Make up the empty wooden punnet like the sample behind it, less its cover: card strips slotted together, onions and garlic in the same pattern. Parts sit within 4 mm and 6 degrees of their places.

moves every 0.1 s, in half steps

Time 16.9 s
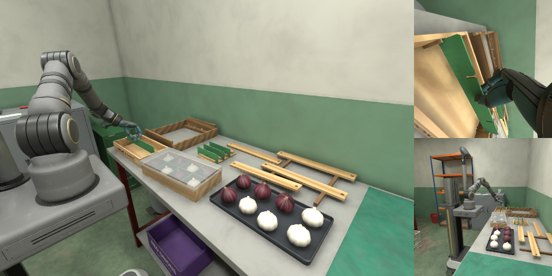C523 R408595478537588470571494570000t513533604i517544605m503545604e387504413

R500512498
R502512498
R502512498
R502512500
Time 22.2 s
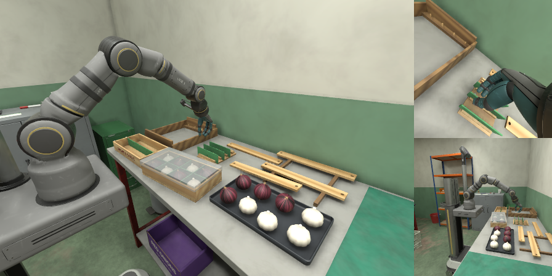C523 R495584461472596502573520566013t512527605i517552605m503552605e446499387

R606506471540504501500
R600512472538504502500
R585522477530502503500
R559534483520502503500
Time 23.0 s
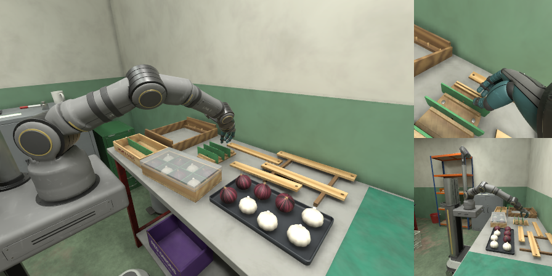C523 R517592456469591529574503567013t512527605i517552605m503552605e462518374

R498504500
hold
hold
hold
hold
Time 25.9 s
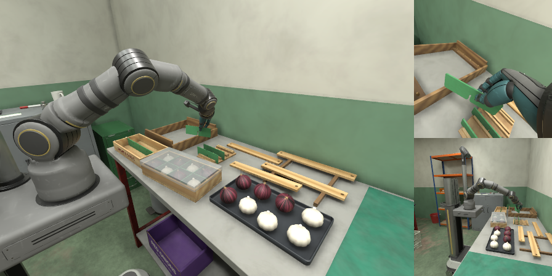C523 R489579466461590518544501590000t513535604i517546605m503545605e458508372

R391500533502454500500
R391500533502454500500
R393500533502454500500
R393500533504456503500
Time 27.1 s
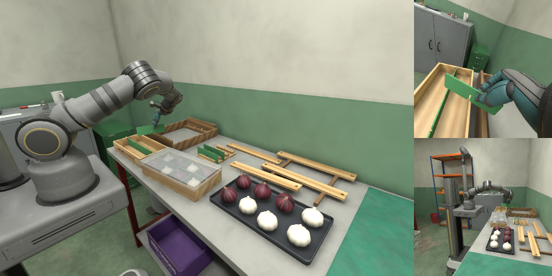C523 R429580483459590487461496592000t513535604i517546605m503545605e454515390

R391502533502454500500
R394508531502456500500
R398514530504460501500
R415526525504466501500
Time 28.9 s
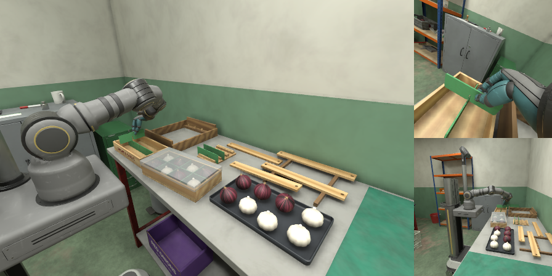C523 R403590490465591477430491571000t513535604i517546605m504545605e444528410

R499504496503498505500
R501508496
R500510498
R500512498502500500500
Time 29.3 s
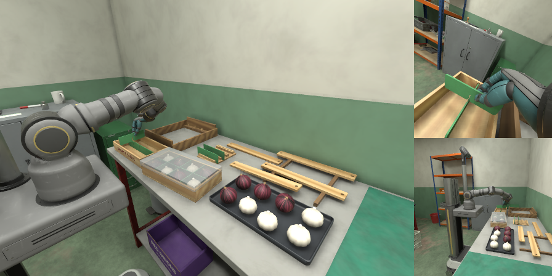C523 R403591490463590477430489570000t513534604i517545605m504545605e445529409

R500512498
R502512498
R502512498
R500512500
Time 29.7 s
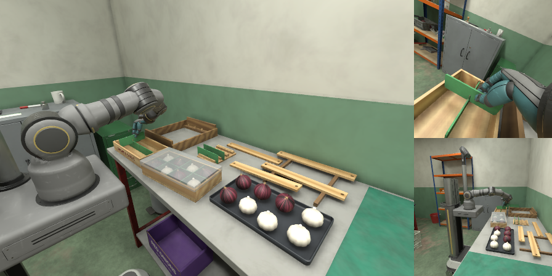C523 R403594490463590478430488570000t513534604i517545605m504545605e445531410

R500512500
R500512500
R502512498
R502512498
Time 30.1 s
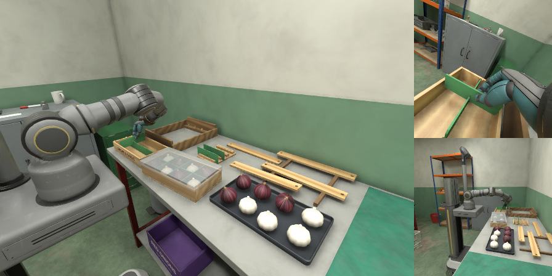C523 R402596490463590478430488570000t513534604i517545605m504545605e445532410

R502512498
R500512500
R500512500
R500512498
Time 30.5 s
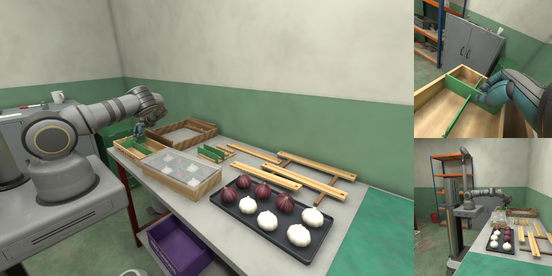C523 R402599490463590478430488570000t513534604i517545605m504545605e445534410

R500512498
R500512498
R500512498
R502512498
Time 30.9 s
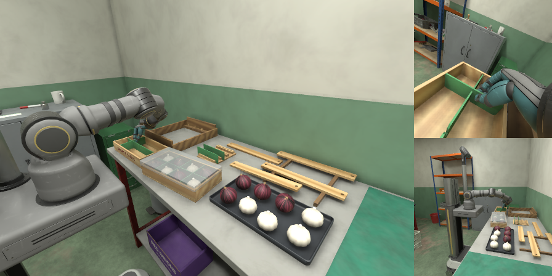C523 R402601490463590478430488570000t513534604i517545605m504545605e445535411

R502512500
R500510500
hold
R500498500
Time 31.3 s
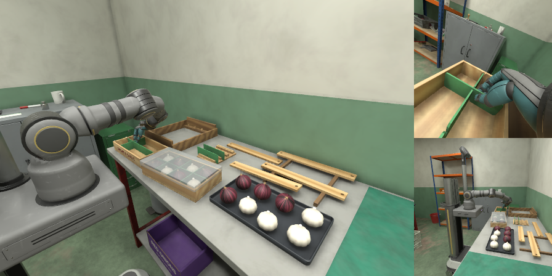C523 R402602490463590478430488570000t513535604i518545605m504545605e444536411

R502498498
hold
R502500498
hold
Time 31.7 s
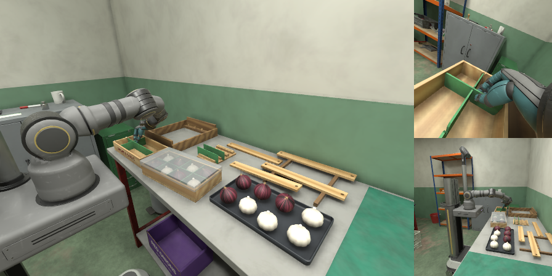C523 R403602490463590478430488570000t513534604i518545605m504545605e445536411

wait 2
Rt500505498i500496498m500498499
Rt500499500i500501500m500501500
hold
Rt500499500i500502500m500502500
Rt500498500i500502500m500502500
Rt500497500i500503500m500503500
Rt500495500i500504500m500504500
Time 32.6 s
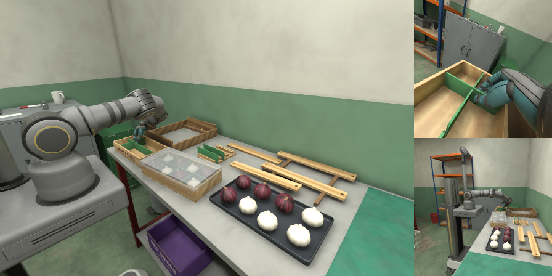C523 R403603490463590478430488570004t513531604i518549605m504548605e444536411

R500498498t500495500
Rm499503500
hold
R500486498
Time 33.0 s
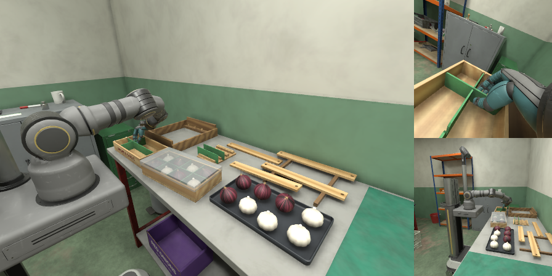C523 R402602490463590478430488570012t513527604i518552605m504552605e445536411

R500470498
R513448494500506500500
R531434487498514500500
R558438477498524500500
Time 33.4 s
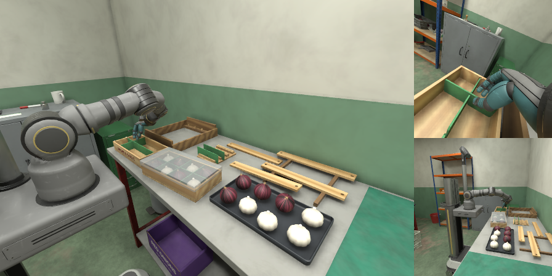C523 R404595489463590479432489573013t513527604i518552605m503552605e447530408

R580456469496534501500
R596476461496540501500
R602488460496542501500
R602494458496542501500
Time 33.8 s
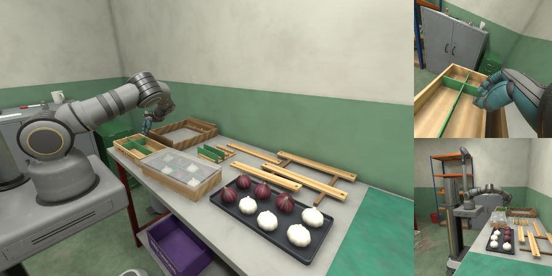C523 R420589483458590486451490586013t513527604i518552605m503552605e454522396

R602496458496544501500
R602496458496544499500
R602496460496544499500
R602496460496542499500
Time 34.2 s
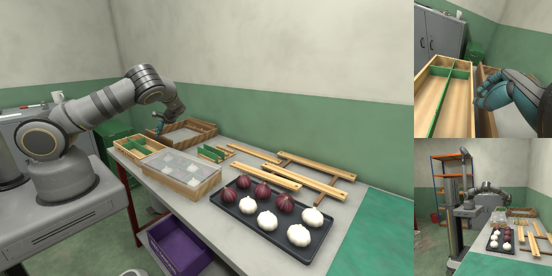C523 R438588476456590496476492597013t513527604i518552605m503552605e458516383

R600498460496542501500
R600496460496542499500
R600498460496544499500
R600496460496544499500
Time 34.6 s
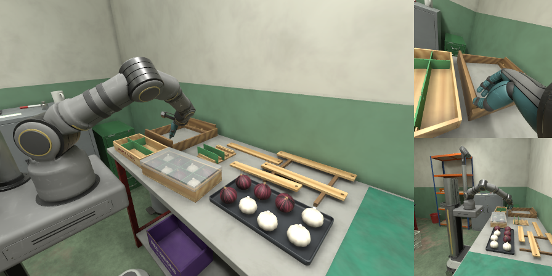C523 R454588470456590504499495600013t513527604i518552605m503552605e459512374

R600496460496544501500
R600496460496544501500
R600496460496542499500
R600496460496542499500
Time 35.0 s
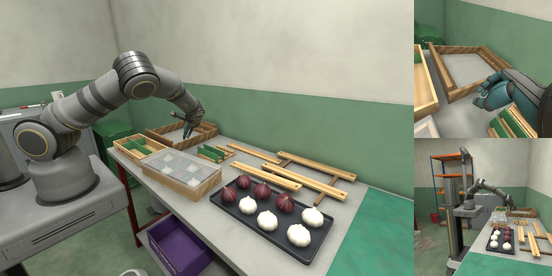C523 R474587462458590515530498595013t513527604i518552605m503552605e459510368

R600496460496544499500
R600498460496544499500
R598498461496544499500
R593502463496542499500
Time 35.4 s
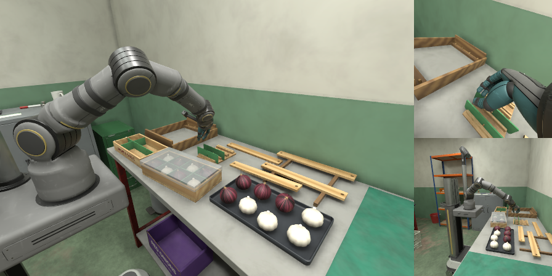C523 R492587455464590524554500584013t513527604i518552605m503552605e458508365

R587504466496538499500
R574512470498532500500
R561518475498526500500
R541524484498520500500
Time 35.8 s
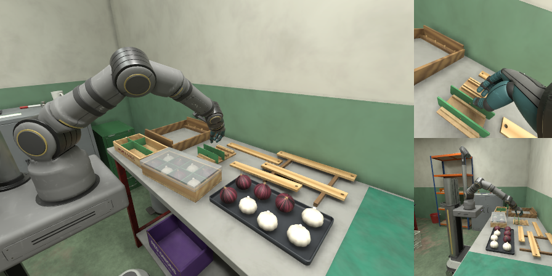C523 R506589450469590529571501571013t513527604i518552605m503552605e458508366

R522524491
R509520497
hold
hold
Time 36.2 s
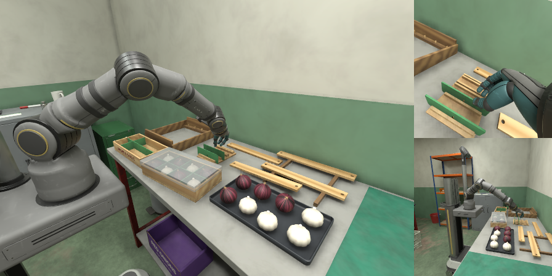C523 R509593449471591530574502567013t513527604i518552605m503552605e459510367

hold
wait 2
R497510504
R494524509
R492536511
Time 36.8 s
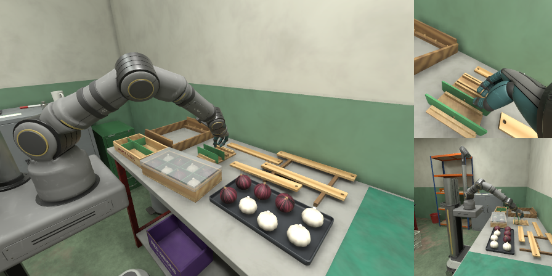C523 R509594449471591530574502567013t513527604i518552605m503552605e460511367

R492538509500500502500
R495532505
R495524503
hold
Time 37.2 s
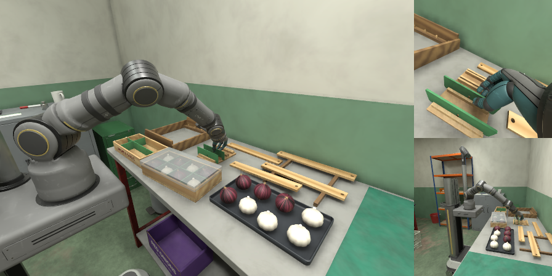C523 R508601451470591530574502567013t513527604i518552605m503552605e461515368

hold
hold
Rt500502500i500498500m500498500
Rt500505500i500495500m500496500
Rm500496500
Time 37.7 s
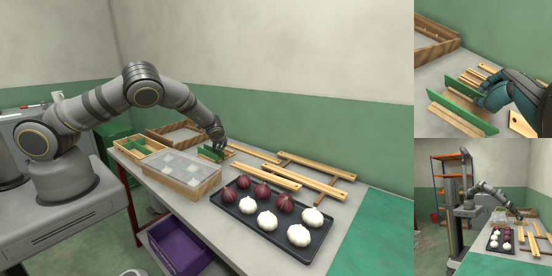C523 R508601451470591530574502567009t513528604i518550605m503551605e462515368

Rt500504500i500495500m500495500
Rt500504500i500495500m500495500
Rt500504500i500495500m500495500
Rt499500500m500497500
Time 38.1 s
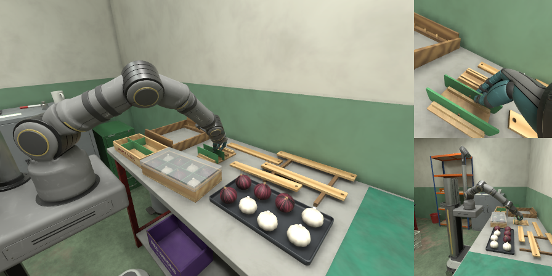C523 R508601451470591530574502567001t513532605i518545606m503546605e462515368

Rt500505498i500496498m500499499
Rt501511496i499494497m500498498
Rt502515494i499493496
R500496500
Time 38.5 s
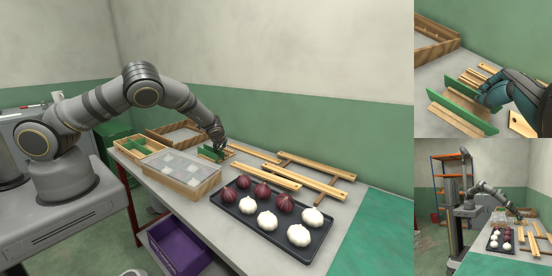C523 R508601451470591530574502567000t513533604i518544605m503545605e462515368

R500480500t501513495i499491496m501496498
R500458500
R492426501500496500500
R481406503500488500500
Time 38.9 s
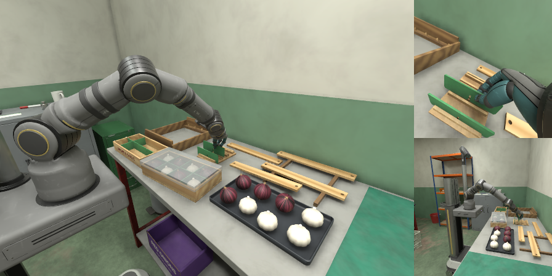C523 R508597451470591530574502567000t513534604i517545605m504545605e460511368

R460412508502476500500
R442434511502464500500
R429460515502458500500
R425476514502454500500
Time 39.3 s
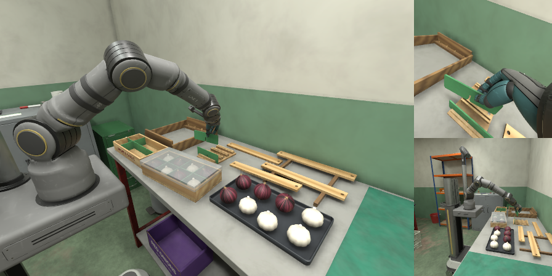C523 R500582452466591526563501578000t513534604i517545605m504545605e456504365

R423486514504454501500
R423492514504454501500
R422494516502454500500
R422496516502454500500
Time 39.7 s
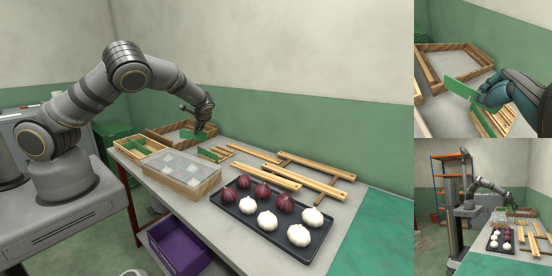C523 R484580455460590515535499594000t513534604i517545605m504545605e456505364

R422498516502454500500
R422498516504454501500
R423498514502454502500e510518512
R422496516502454502500
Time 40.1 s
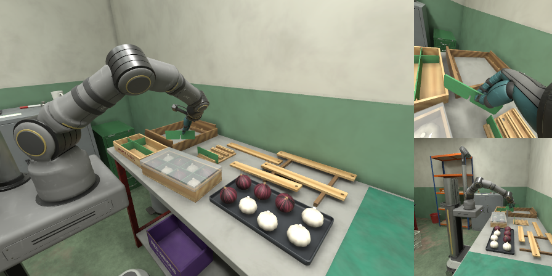C523 R470579458457590505507498600000t513534604i517545605m504545605e458507366

R423496514502456500500
R422498516502456500500
R422498516502454500500
R422498516502454500500
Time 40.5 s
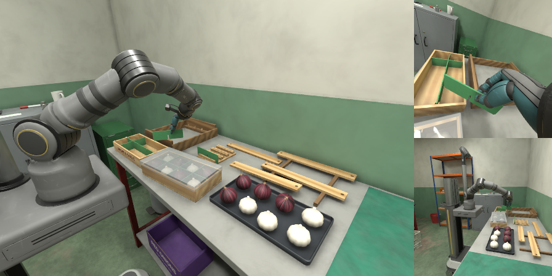C523 R457579460457590495482497598000t513534604i517545605m504545605e459509370

R422498516504454501500
R421498513504456501500
R421500513502454500500
R423504514502456500500
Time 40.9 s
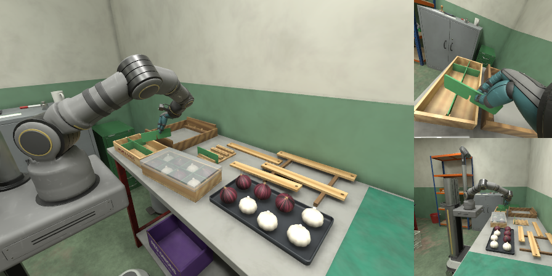C523 R441579462460590483452495588000t513534604i517545605m504545605e458512377

R427508514502458500500
R433516511502462500500
R452530508502472500500
R471546505502482500500
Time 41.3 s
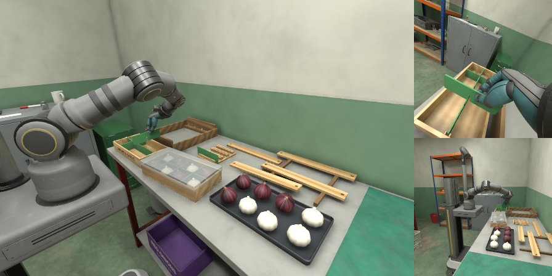C523 R430581464465591476434494575000t513534604i517545605m504545605e457515385

R488546502
R496534501
R500518500
hold
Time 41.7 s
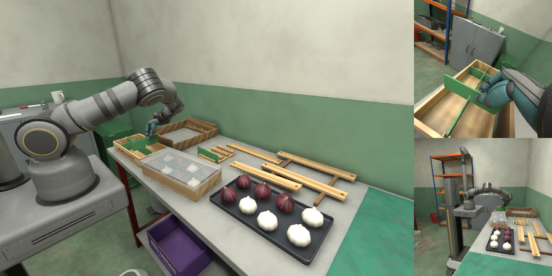C523 R428589465466591475430494571000t513534604i517545605m504545605e458519388

hold
R500500498
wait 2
R500500498498500500500
R500502498
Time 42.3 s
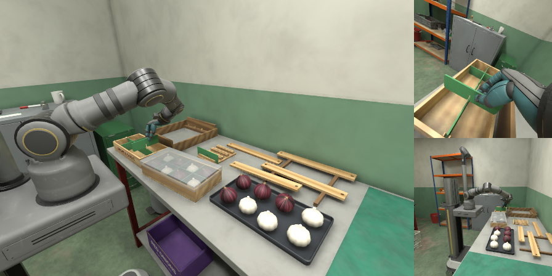C523 R428589465466591475430494571000t513534604i517545605m504545605e458519388

R500504500498502500500
R500506500498502502500
R498508500
R498510498
